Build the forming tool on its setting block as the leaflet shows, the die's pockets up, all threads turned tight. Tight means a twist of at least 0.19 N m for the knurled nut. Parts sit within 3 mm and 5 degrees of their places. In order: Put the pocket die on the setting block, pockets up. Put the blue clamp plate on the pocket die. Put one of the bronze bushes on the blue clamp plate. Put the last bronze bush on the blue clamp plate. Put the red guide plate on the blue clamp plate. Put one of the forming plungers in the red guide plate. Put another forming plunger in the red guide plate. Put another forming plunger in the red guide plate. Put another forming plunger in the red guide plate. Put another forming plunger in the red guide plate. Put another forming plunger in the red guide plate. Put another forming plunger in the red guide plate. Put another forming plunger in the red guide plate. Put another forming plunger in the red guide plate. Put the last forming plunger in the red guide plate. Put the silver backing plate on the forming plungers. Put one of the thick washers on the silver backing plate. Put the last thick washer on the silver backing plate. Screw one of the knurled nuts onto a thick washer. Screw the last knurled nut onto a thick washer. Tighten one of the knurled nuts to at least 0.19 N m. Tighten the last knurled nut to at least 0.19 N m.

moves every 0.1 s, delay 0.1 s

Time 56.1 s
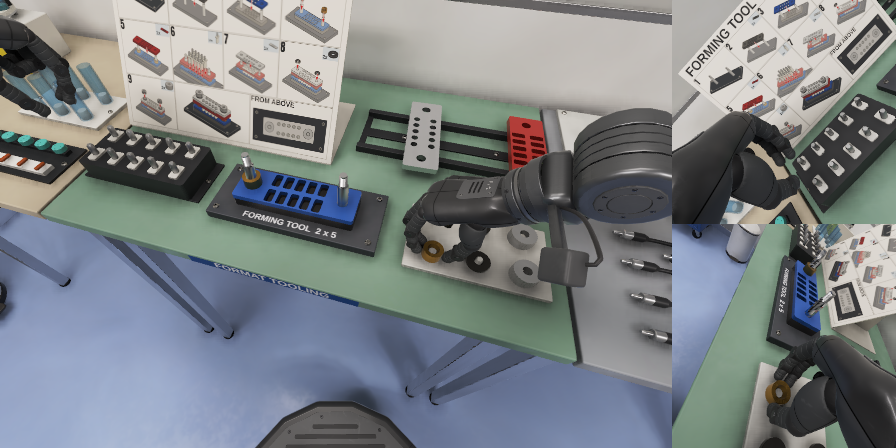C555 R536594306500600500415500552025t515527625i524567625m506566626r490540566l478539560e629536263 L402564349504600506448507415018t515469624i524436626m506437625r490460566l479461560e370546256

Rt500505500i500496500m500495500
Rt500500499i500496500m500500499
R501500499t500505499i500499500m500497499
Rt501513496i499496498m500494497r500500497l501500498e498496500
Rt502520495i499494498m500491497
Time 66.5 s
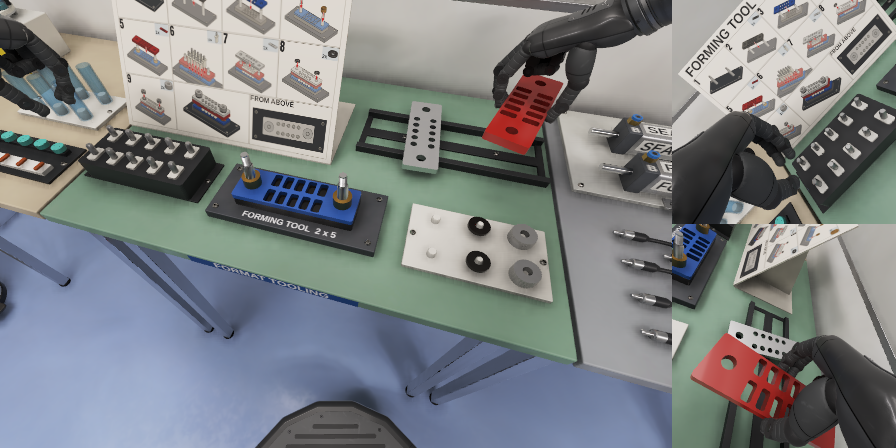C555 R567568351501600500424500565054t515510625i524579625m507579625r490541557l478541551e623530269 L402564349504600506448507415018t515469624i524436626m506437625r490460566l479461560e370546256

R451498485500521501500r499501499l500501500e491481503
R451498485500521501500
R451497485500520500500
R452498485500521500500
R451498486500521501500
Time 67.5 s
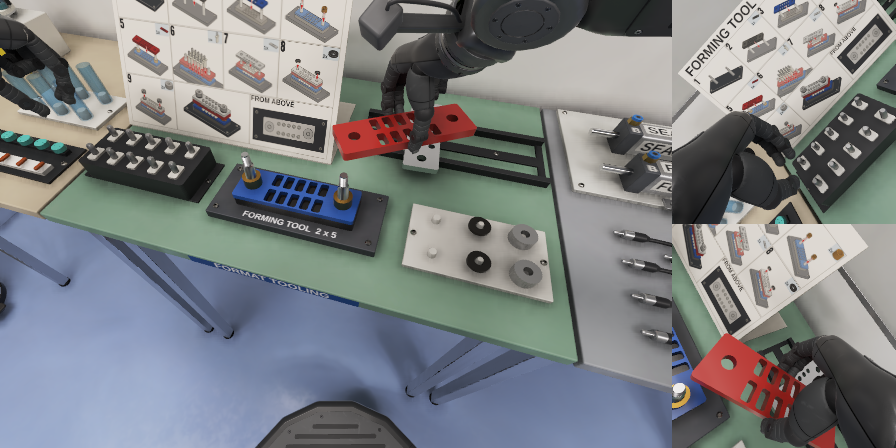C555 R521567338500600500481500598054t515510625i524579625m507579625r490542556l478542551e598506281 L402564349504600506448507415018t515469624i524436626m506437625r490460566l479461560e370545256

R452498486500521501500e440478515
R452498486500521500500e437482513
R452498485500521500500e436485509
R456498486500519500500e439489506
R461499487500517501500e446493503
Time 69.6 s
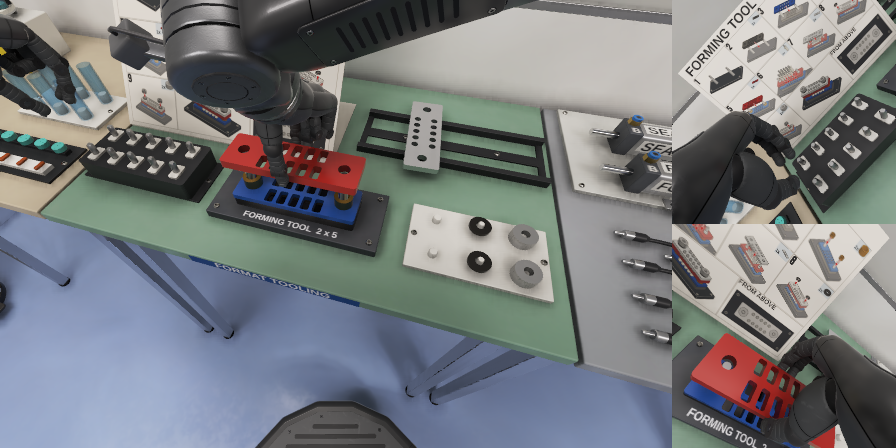C555 R488575329500600498529501596054t515510625i524579625m507579625r490542556l478542551e554500290 L402564349504600506448507415018t515469624i524436626m506437625r490460566l479461560e371545256

R501519498e494506504
R501513499
R501505499
R501500499
hold
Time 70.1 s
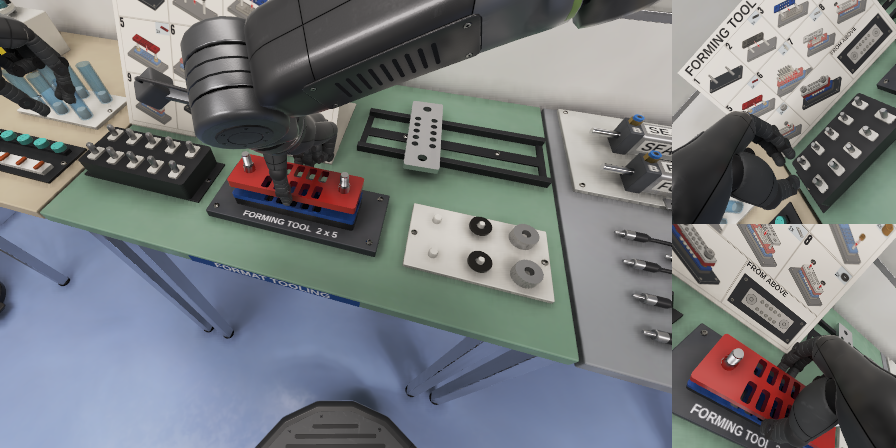C555 R488582329500600499529501596054t515509625i524578625m507578625r490542556l478542551e552502291 L402564349504600506448507415018t515469624i524436626m506437625r490460566l479461560e371545256

hold
Rt503531494i498486498m499487497r500501499
hold
R501499499t502516499i499493500m500493499
Rt500499500i501500500m500499500r500499500
R501498500i501500500m500501500 L501503499
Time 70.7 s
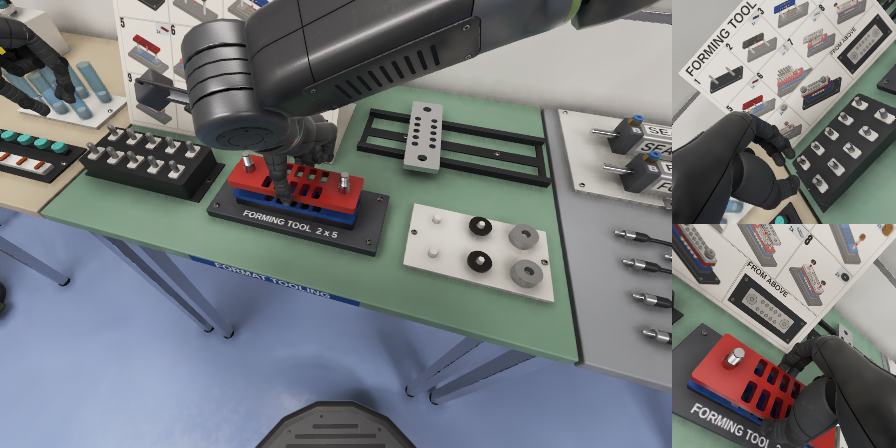C555 R488582329500600499529501596055t515509624i523579625m507579625r490543556l478542551e552502291 L402564349504600506448507415018t515469624i524436626m506437625r490460566l479461560e371545256

Rt500498500i500501500 L501512499
R502492499500498500500t500499500i500502500m500502500 L501521499
R504481500500496500500t500498500i500503500m500503500 L501528499
R509473504500491500500t500494500i500510500m500510500r500498502l501498502 L501530499
R515473508500486500500t500495500r500499506l500499503 L502530498
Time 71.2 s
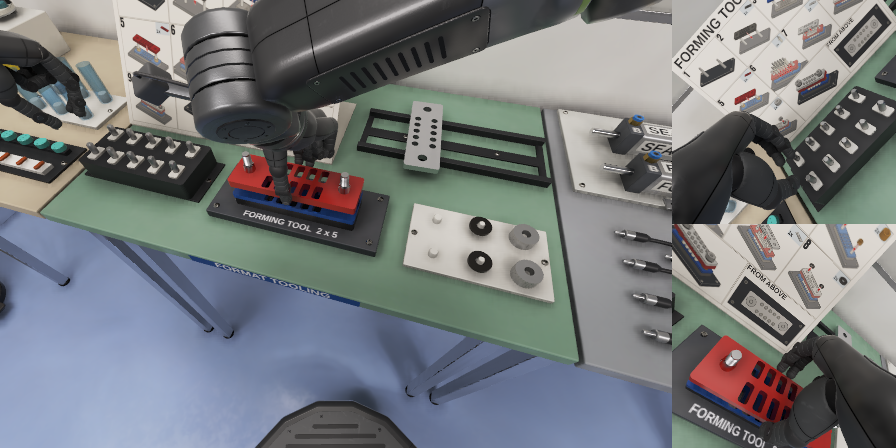C555 R488578329500600499526501597062t515505624i524581625m507582625r490542556l478542551e556500290 L402573349504600506448507415018t515469624i524436626m506437625r490460566l479461560e370548254

R522480513500481500500t500499500r500499505l501498505 L501526499500499500500
R526487516500479501500r500500504l500499504e543503498 L501521499
R529495518500479501500i500501500 L501514499
R530500518500479501500r500500502l500500502
R530503518500479500500t500501500r500500502
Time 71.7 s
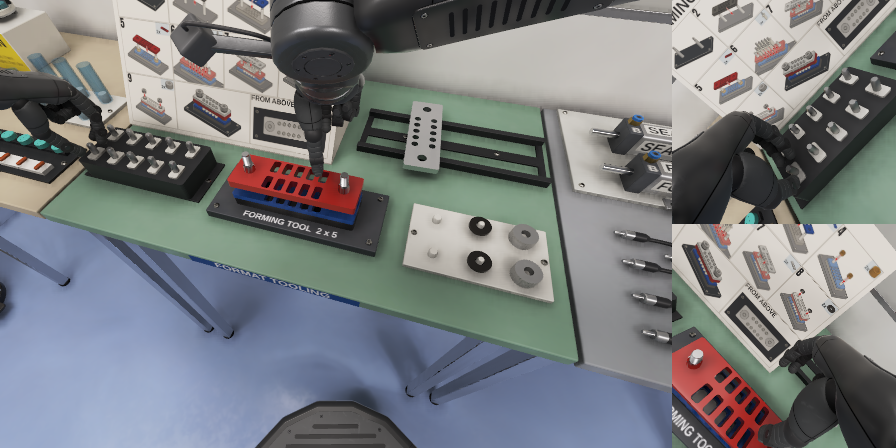C555 R499571336500600499495501600072t515503624i524590625m507590625r490540562l478540556e576503289 L402584348504600506449507415018t515469624i524436626m506437625r490460566l479461560e369551252

R529504518501479500500r500500502l501500502
R530504518501479500500r500500502
R530504518501479500500r500500502e534520497
R530503518500479501500l500500501e531522497
R529503519500479501500l500499501e529522496
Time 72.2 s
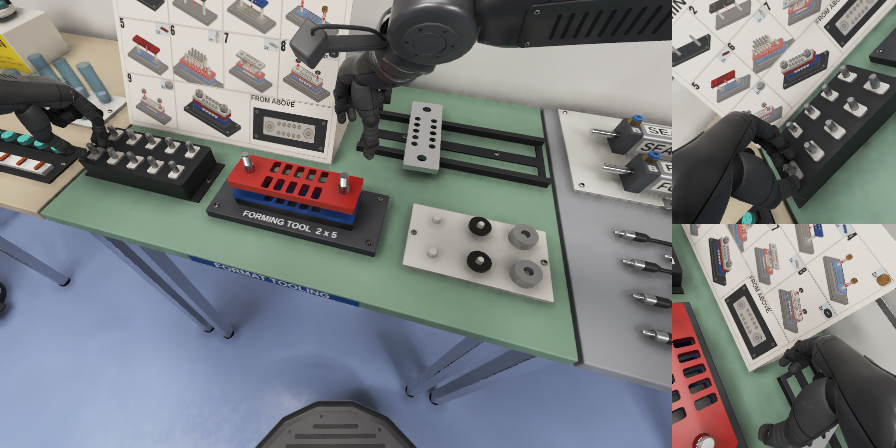C555 R513574345501600499461501592072t515503624i524590625m506590625r490540565l479540559e594512288 L402584349504600506449507415018t515469624i524436626m506437625r490460566l479461560e369551252

R530504518500479500500
R530504519501479500500
R530503518501479500500
R530503518500479500500
R529503518500479500500
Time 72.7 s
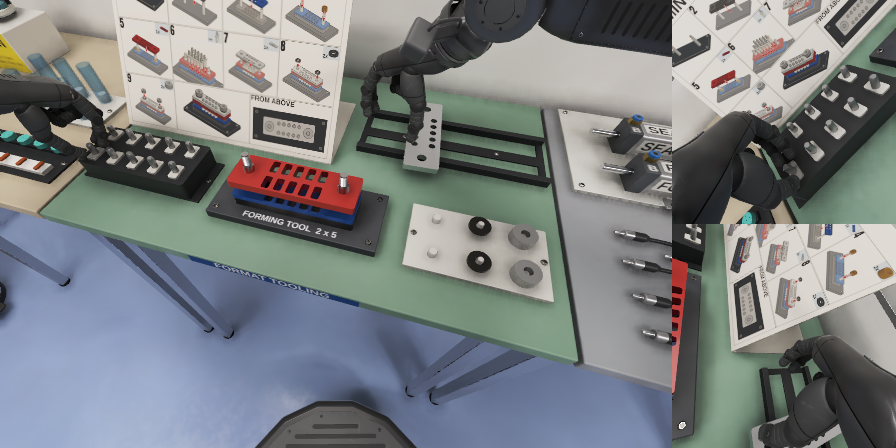C555 R526576354500600499432501574072t515503624i524590625m506590625r490540566l478539560e604525287 L402584348504600506449507415018t515469624i524436626m506437625r490460566l479461560e368551252

R529504518501479500500
R529505518501478500500
R529507517501478500500
R525512516500479500500
R522520513500479500500e489520511
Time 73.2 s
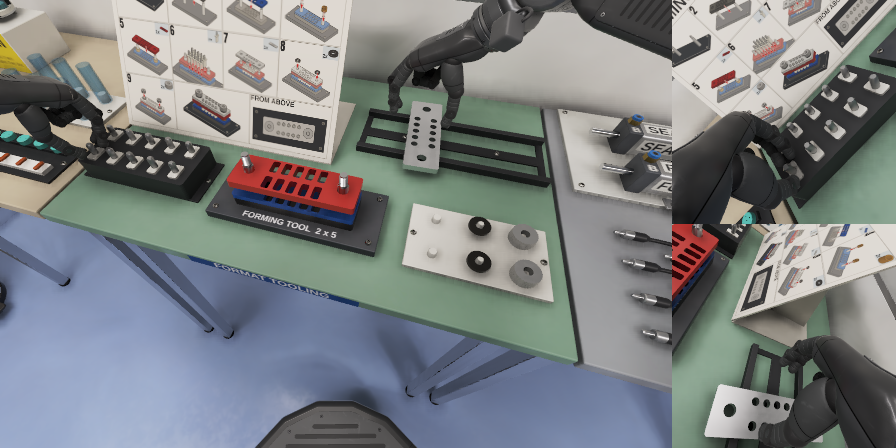C555 R540579363500600500411500546072t515503624i524590625m506590625r490540566l478539560e604536291 L402584348504600506449507415018t515469624i524436626m506437625r490460566l479461560e368551252

R515523509500483500500e489517510
R509523504501490500500e494513506
R504517501501496500500
R502508499
hold
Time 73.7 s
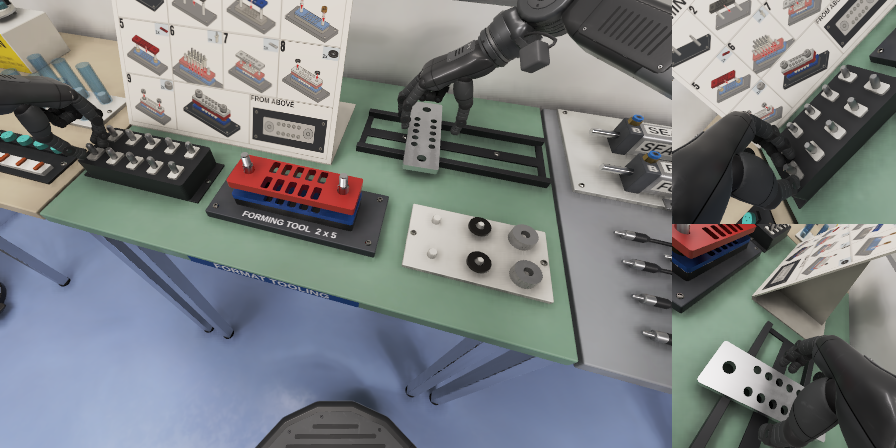C555 R545589367500600500404500528072t515503624i524590625m506590625r490540566l478539560e602542293 L402584348504600506449507415018t515469624i524436626m506437625r490460566l479461560e368551252

hold
Lt500497500i500504500m500503500
Lt500495500i500506500m500505500
Li500507500m500505500
Lt500495500i500507499m500505500
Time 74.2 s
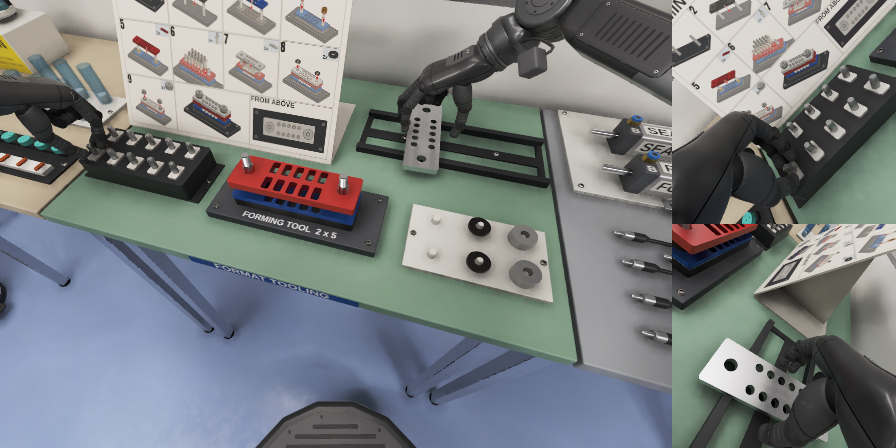C555 R545589367500600500404500528072t515503624i524590625m506590625r490540566l478539560e602542293 L402584348504600506449507415009t515466624i524441626m506441625r490460566l479461560e368551252

Lt500496500i500507499m500505500
Lt500496500i500506500m500505500
Lt500499500i500502500m500501500
Lt500495498m500501498r500500498l500500498
Lr500500497
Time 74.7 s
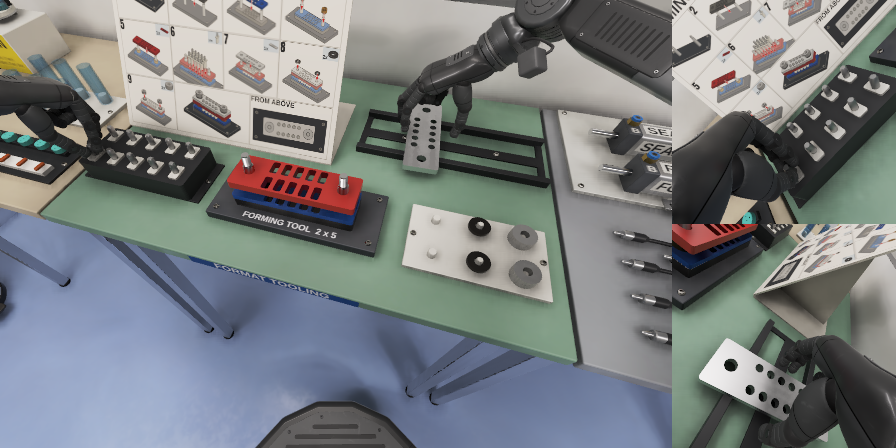C555 R545589367500600500404500528072t515503624i524590625m506590625r490540566l478539560e602542293 L402584348504600506449507415003t515463625i524447626m506444626r490460566l479461560e368551252

L501496499t500493498i499502499m500504499l500500497
L501493499t500495499i499504499r500500497
L501485499l500499498
L501479499r500499498l500499498
L501473499
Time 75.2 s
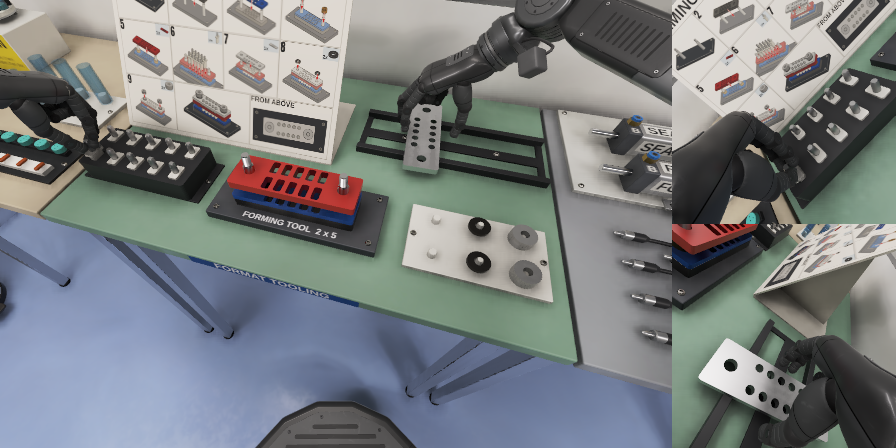C555 R545589367500600500404500528072t515503624i524590625m506590625r490540566l478539560e602542293 L402580348504600506448507415001t515463625i524448626m507445626r490460562l478460556e369550252

L502470499
L506466498e503489508
L514466497
L531472495
L547482492
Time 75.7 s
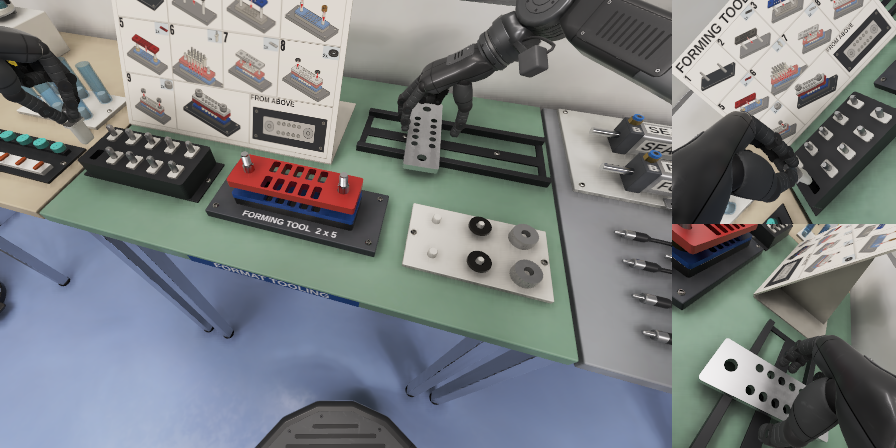C555 R545589367500600500404500528072t515503624i524590625m506590625r490540566l478539560e602542293 L407566348504600506449507415001t515463625i524448626m507445626r490459561l478460555e370546255

L556488491
L558490490
L559491490e510491519
L559492490e511490520
L559492490
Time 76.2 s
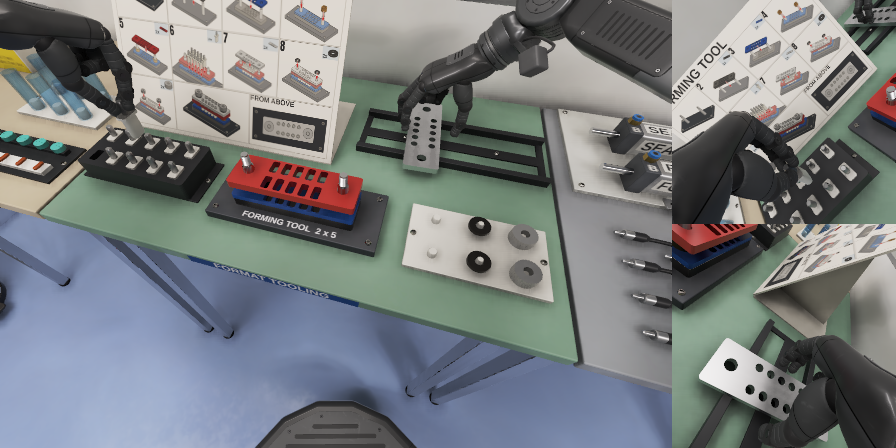C555 R545589367500600500404500528072t515503624i524590625m506590625r490540566l478539560e602542293 L434562344504600506449507415001t515463625i524448626m507445626r490459561l478460555e374543263

L559492490
L558492490
L558492490
L555493489e524487528
L552495488e524485525
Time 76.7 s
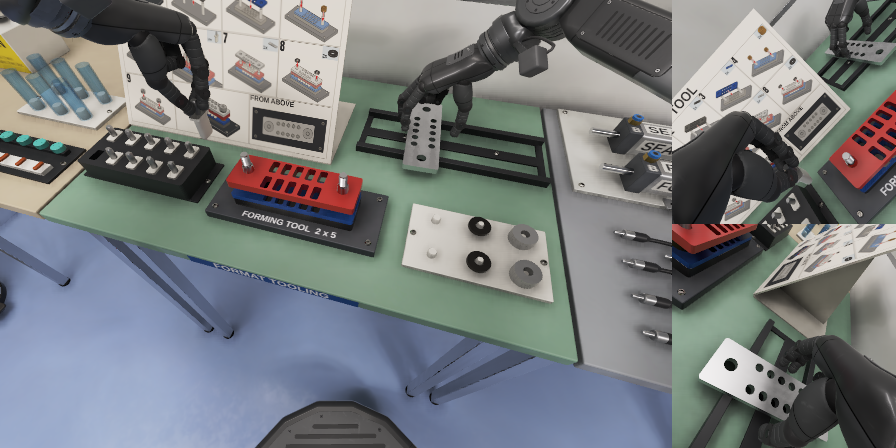C555 R545589367500600500404500528072t515503624i524590625m506590625r490540566l478539560e602542293 L461558339503600506449507414001t515463625i524448626m507445626r490459561l478460555e383538276

L545499487
L539502488
L529505491
L522507493
L512506495
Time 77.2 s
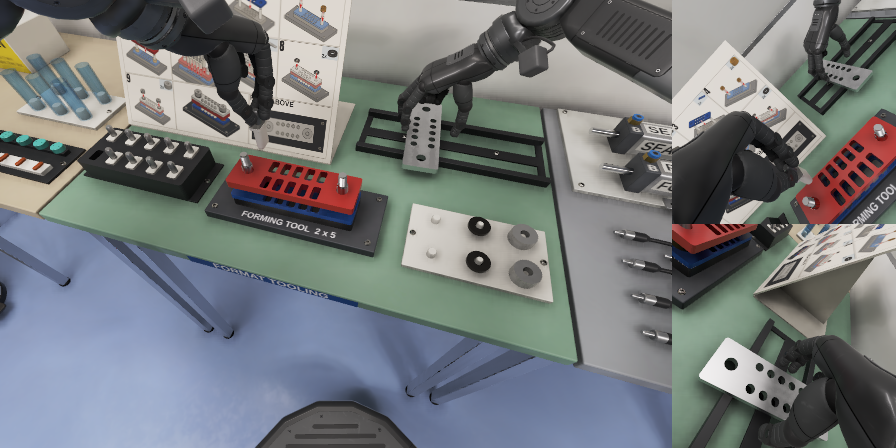C555 R545589367500600500404500528072t515503624i524590625m506590625r490540566l478539560e602542293 L478560334503600506449507414001t515463625i524448626m507445626r490459561l478460555e392534284

hold
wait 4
L499499499
hold
L499499499t501494499i499502499m499504498r500499499
hold
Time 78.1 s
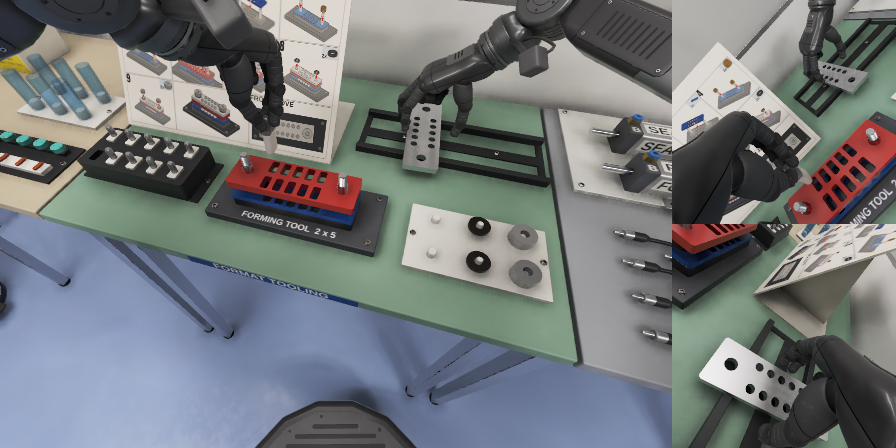C555 R545589367500600500404500528072t515503624i524590625m506590625r490540566l478539560e602542293 L479561334504600506449507415001t515463625i524448626m507445626r490459561l478460555e392534285

hold
L499504499
L498509498501501501500
L499516497
L499518498501500501500
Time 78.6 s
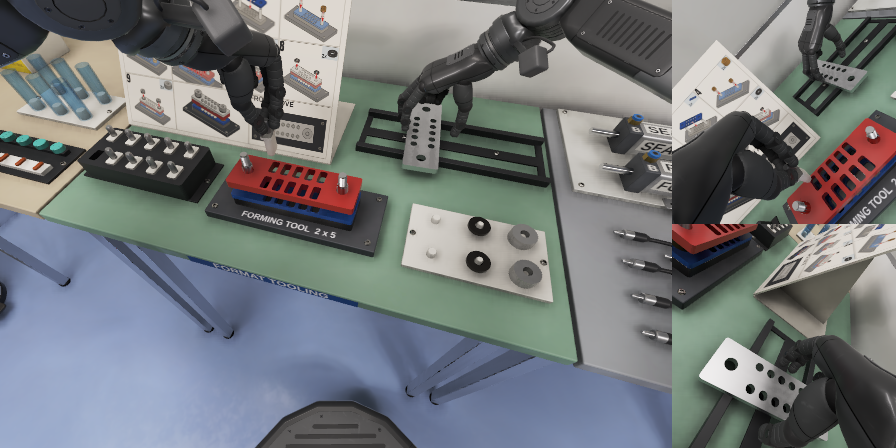C555 R545589367500600500404500528072t515503624i524590625m506590625r490540566l478539560e602542293 L479563334503600506448507415001t516462625i524447626m506445626r490458560l478460555e391536285

L500517498
L500513499
L500512499
L500514499
L500516499
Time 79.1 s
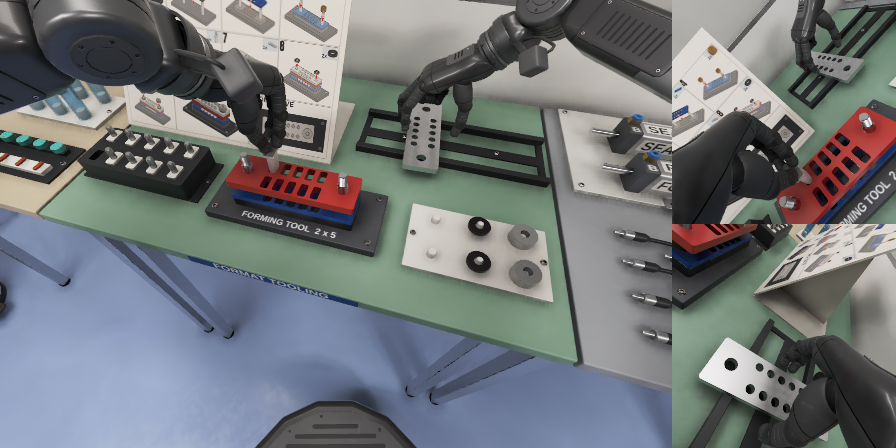C555 R545589367500600500404500528072t515503624i524590625m506590625r490540566l478539560e602542293 L479571334503600507448507415001t516462625i524448626m506445626r490458560l478460555e391540285

L500515499e499506500
L500511499e498503499
L500507499
R500499499 L500503499
hold
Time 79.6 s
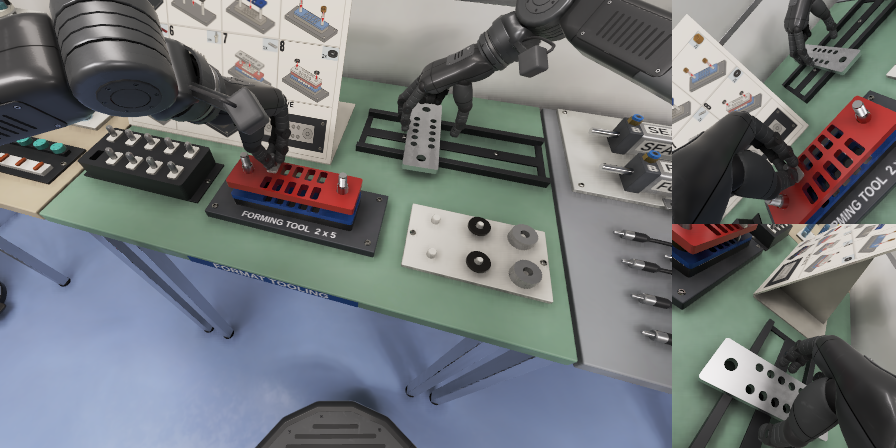C555 R545589367500600500404500528072t515503624i524590625m506590625r490540566l478539560e602542293 L479577334503600507448507415001t516462625i524448625m506446626r490458560l478460555e390541285

hold
Lt500497499i500501499m500502499
Lt499500500i500499500m500500501
L500499499t500501500m500499500
L500497499t500502500i500498500m500498500
L500488499t500502500i500498500m500497499
L498479500t500503500i500497500m500497500
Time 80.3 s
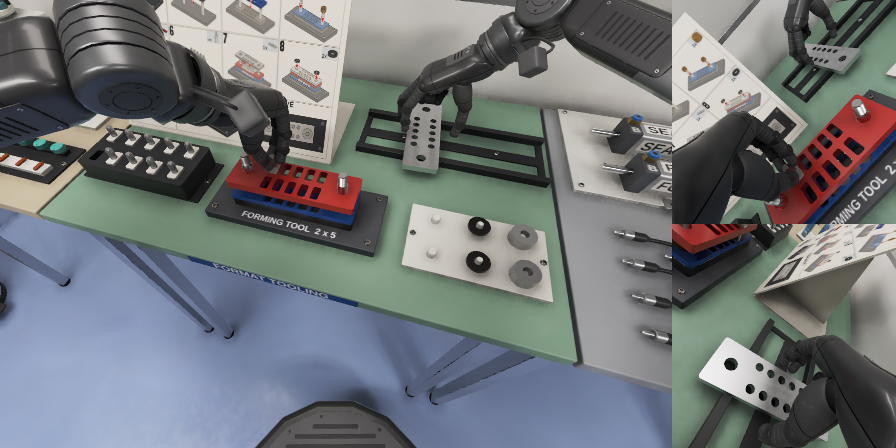C555 R545589367500600500404500528072t515503624i524590625m506590625r490540566l478539560e602542293 L479576334502600507448507415005t516465625i524446625m506444626r490458560l478460555e390541285

L487474503t500507499i500491500m500492500r500500502l500500502
L473478507t500505499m500494500
L457487512
L448496515r500500502l500500502
L443503517e476509472
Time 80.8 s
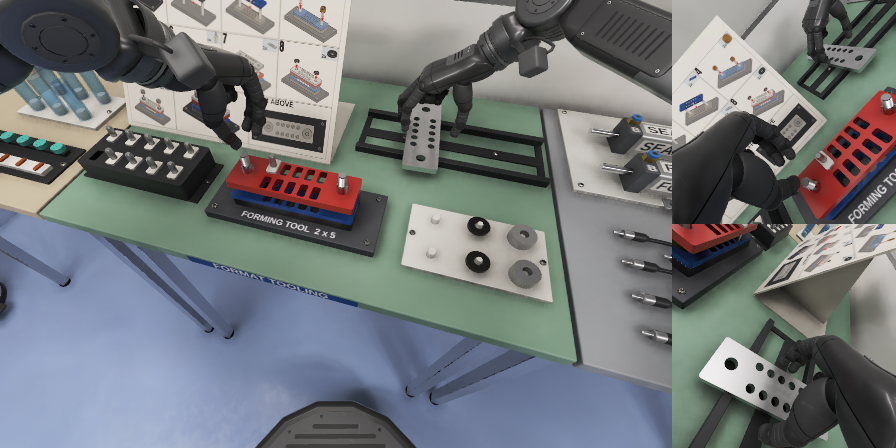C555 R545589367500600500404500528072t515503624i524590625m506590625r490540566l478539560e602542293 L465568338503600507448507415018t516470624i524437625m506437625r490458563l478460557e383541277

L442505519t499500500m501500500r500500502e478508472
L443507519
L443507520500500500500r500501501
L443508520r500501501l501501501
L443507520
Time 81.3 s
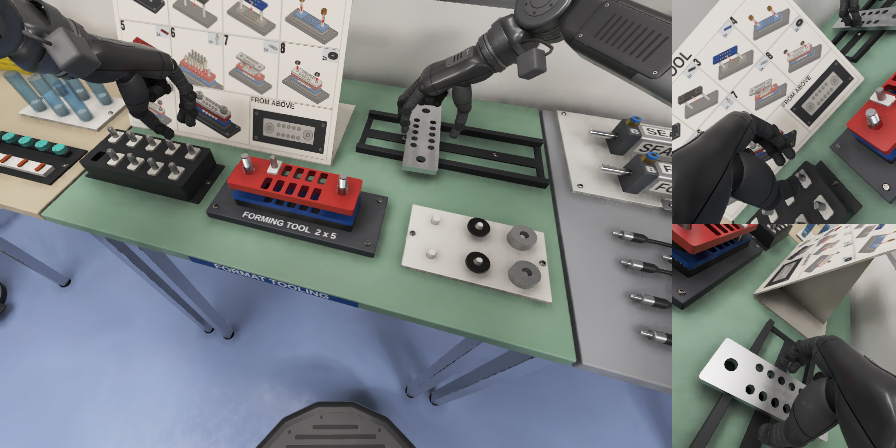C555 R545589367500600500404500528072t515503624i524590625m506590625r490540566l478539560e602542293 L438572348503600506448507415019t515470624i524437625m507437625r490459565l478460559e375546266

L444507520500500500500r500501501
L445507519
L448507519500500500500
L453507516e500501501
L463511513500500500500
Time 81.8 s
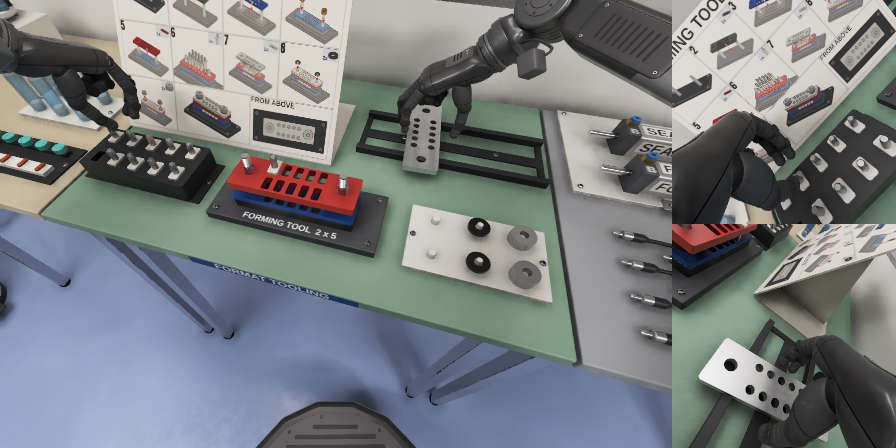C555 R545589367500600500404500528072t515503624i524590625m506590625r490540566l478539560e602542293 L412576357504600506448507415019t515470624i524437625m507437625r490460566l479461559e373548263

L473516509
L487519504
L496518501
L500511499
hold
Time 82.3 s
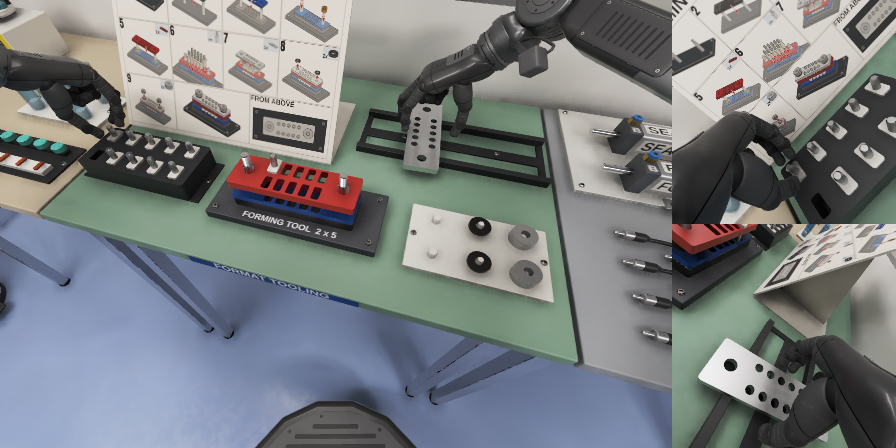C555 R545589367500600500404500528072t515503624i524590625m506590625r490540566l478539560e602542293 L405584360504600506448507415019t515470624i524437625m507437625r490460566l479461559e373550263

L501499499
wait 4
L502498499
hold
hold
L501498499
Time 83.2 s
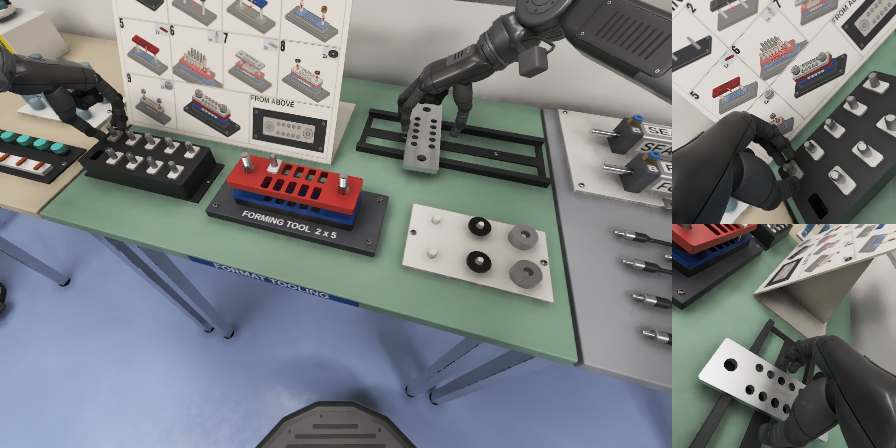C555 R545589367500600500404500528072t515503624i524590625m506590625r490540566l478539560e602542293 L405584360504600506448507415019t515470624i524437625m507437625r490460566l479461559e373550263

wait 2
Lt500495500i500505500m500505500
hold
Lt500495500i500505500m500505500
Lt500495500i500505500m500506500
Lt500496500i500505500m500505500
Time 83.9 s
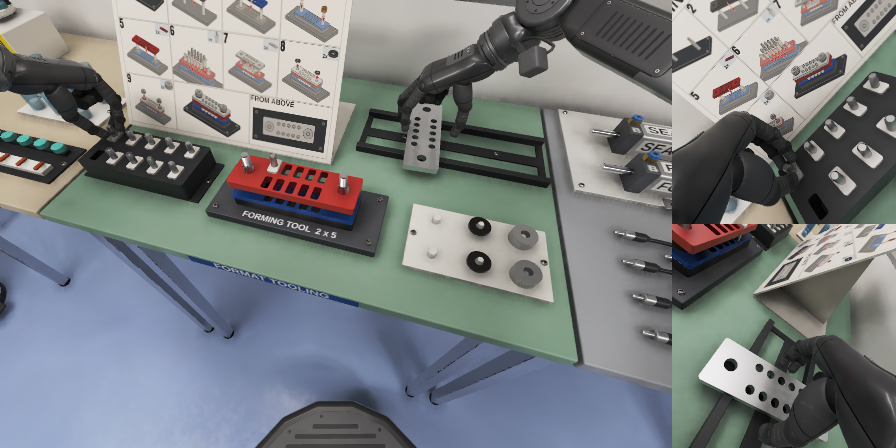C555 R545589367500600500404500528072t515503624i524590625m506590625r490540566l478539560e602542293 L405584360504600506448507415007t515465624i524442625m507443626r490460566l479461559e373550263

Lt500496500i500505500m500506500
Lt500500499i500506500m500501500
Lt501495498i499502499m499502498r500500499l500500499
L501497499r500500497l500500498
L501495499t501493499i499501499m500504499l500500497
